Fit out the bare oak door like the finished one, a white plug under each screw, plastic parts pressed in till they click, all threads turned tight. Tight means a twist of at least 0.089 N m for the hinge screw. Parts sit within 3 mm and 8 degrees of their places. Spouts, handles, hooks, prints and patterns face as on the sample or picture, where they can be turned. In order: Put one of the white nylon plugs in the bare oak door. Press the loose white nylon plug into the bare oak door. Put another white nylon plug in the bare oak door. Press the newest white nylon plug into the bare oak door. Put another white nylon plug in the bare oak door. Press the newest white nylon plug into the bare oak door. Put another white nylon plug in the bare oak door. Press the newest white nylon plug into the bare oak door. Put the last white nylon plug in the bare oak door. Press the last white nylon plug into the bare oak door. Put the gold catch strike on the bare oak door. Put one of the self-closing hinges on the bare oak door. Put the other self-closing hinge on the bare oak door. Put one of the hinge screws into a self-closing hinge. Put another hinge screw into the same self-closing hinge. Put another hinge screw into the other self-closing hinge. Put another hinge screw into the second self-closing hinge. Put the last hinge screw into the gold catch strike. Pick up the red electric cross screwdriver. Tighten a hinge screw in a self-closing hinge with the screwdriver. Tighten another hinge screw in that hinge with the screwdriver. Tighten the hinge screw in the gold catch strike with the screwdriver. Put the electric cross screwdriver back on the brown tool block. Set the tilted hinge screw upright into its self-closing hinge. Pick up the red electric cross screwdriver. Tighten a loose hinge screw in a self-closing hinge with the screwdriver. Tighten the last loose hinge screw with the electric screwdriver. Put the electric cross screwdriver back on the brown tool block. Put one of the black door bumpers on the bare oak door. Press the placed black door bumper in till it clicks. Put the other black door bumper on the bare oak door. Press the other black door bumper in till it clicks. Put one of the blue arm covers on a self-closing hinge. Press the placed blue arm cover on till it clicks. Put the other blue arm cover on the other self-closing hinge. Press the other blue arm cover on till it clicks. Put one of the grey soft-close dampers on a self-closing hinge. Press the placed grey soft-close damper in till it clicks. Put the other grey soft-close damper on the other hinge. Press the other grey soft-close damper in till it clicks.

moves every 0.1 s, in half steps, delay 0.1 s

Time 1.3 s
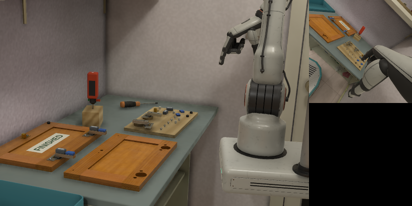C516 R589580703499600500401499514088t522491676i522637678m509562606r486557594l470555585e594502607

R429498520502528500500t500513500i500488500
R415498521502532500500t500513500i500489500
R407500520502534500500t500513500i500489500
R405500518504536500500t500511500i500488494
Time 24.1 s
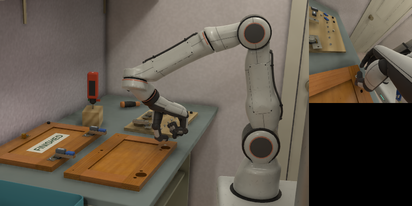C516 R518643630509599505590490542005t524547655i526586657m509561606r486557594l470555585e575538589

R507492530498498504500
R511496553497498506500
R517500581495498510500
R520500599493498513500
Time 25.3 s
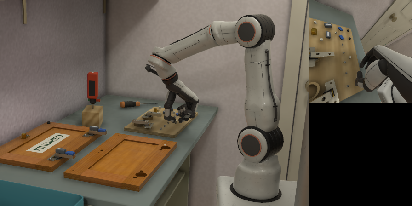C516 R527642680487599491587516547005t524547655i526586657m509561606r486557594l470555585e577538598

R510502549501498506500
R504508526
R501508508
R500504500
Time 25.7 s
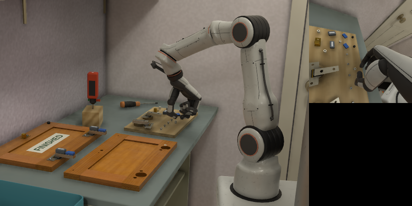C516 R529643692482598489585521548005t524547655i526586657m509561606r486557594l470556585e575539603

hold
hold
hold
hold
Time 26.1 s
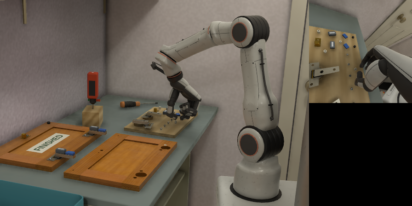C516 R529643692482598490585520548005t524547655i526586657m509561606r486557594l470556585e575539603

hold
R500498498
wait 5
R498502504500500502500
R497506508
R495510510
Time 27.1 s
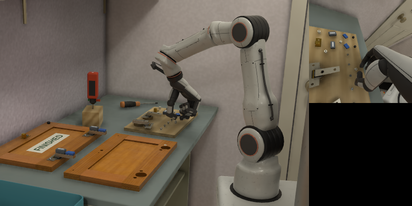C516 R528643693482598490585521548005t524547655i526586657m509561606r486557594l470556585e575539603

R493510513
R495512510
R496510504
R498506500
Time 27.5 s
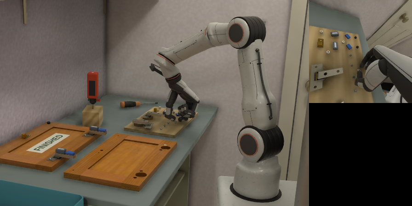C516 R527646695482598490585521548005t524547655i526586657m509561606r486557594l470556585e573540606

hold
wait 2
Rt500506499i500495500
hold
Rt500505500i500495500
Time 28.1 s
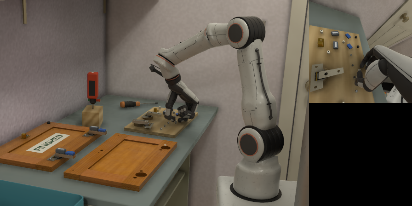C516 R527647695481598490585521548005t524547655i526586657m509561606r486557594l470556585e573540606

Ri501495500
Rt500502500i501495500
Rt500498500i500498500
Rt500501499i500499499m500500498r500500499l500500499
